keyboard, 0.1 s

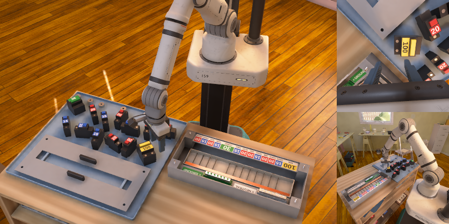R -57 1094 1009, 1 100 0, -51 0 86, 52. Base. Camera 2003, -1 68 73, 100 2 0

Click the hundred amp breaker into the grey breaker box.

> a13 f2 w6 e1
